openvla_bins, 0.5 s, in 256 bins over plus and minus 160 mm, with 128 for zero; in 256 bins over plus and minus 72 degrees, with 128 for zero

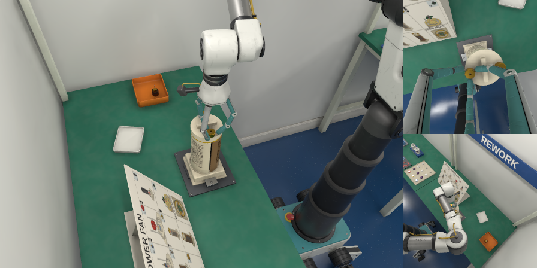R 27 -7 943, -3 63 77, 39 -71 59, 30, tips 0 -22 200, 18 11 199, -19 11 199. Base. Camera 979, 3 -63 -78

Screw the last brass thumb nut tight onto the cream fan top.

127 128 128 128 125 124 45 128 128 128 128 128 128 128 128 128 128 128 128
